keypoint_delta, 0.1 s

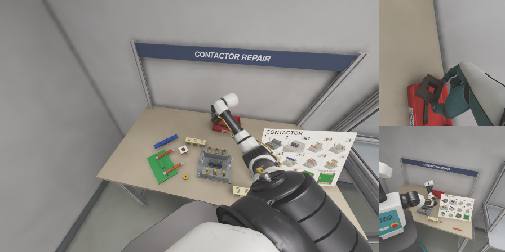R 193 574 640, 30 95 12, -55 7 83, 28, tips 16 18 124, 15 76 125, 6 45 62, -10 43 56, -22 42 51. Base. Head -32 46. Camera 708, 0 72 69, 100 0 0

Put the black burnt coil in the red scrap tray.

R510503501500498527508498495t502532491i504468490m500500500r500499501l500500500 B500500500
